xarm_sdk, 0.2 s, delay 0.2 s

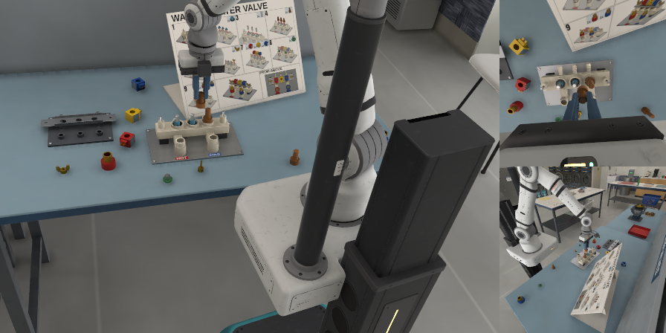R 483 184 147, 0 -1 -100, -13 -99 1, 14. Base. Camera -607 564 893, 68 -34 -65, -38 -92 9
arm.set_servo_cartesian([483.0, 184.3, 146.6, 179.6, -0.2, -7.3])
arm.set_gripper_position(108)
base.move(0.0, 0.0, 0.0)

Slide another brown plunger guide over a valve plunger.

arm.set_servo_cartesian([489.4, 203.4, 127.6, 180.0, -0.3, -7.3])
arm.set_gripper_position(0)
base.move(-0.2, 0.0, 0.0)
